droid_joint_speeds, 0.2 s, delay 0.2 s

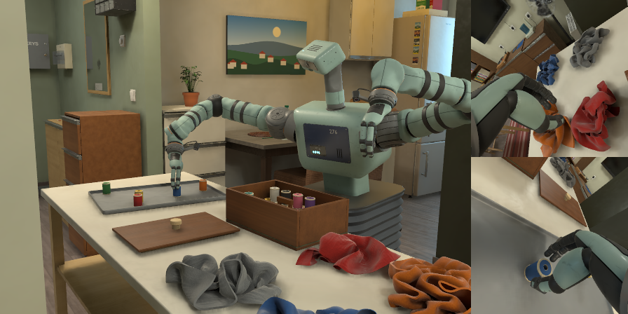R joints 64 100 -64 105 133 -46 -25, 504 -373 48, 0 1 -100, 71 71 1, 40, tips 13 13 104, 18 65 106, 3 66 105. L joints 111 102 -75 110 113 -94 79, 520 386 262, 0 0 -100, -96 -28 0, 21, tips 12 -23 104, 18 -56 105, 3 -56 105. Torso joints 162. Base. Camera 1515 947 442, -69 -70 -17, -71 70 0

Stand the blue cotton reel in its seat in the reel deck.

[0.00, 0.00, 0.00, 0.00, 0.00, 0.00, 0.00, 0.71, 0.000, 0.011, 0.000, 0.000, -0.024, 0.000, 0.000, -0.021, 0.000, 0.00, 0.00, 0.00, 0.00, 0.00, 0.00, 0.00, 0.74, 0.000, 0.000, 0.000, 0.000, 0.000, 0.000, 0.000, 0.000, 0.000, 0.000, 0.000, 0.000, 0.00]
